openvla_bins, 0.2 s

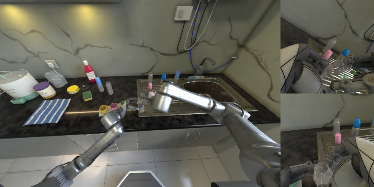R 9 55 636, -55 44 71, 36 -64 68, 38, tips 14 22 134, 26 76 136, 7 75 135, -11 46 60. L 2 75 655, 93 7 37, 23 68 -70, 34, tips 14 -25 133, 25 -74 135, 7 -76 135, -11 -75 131. Camera 1471, 0 -71 -70

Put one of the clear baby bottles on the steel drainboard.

128 127 128 128 128 128 97 128 127 128 128 128 128 128 129 128 128 128 128 128 128 128 128 128 128 46 128 128 128 128 129 128 128 130 128 128 128 128
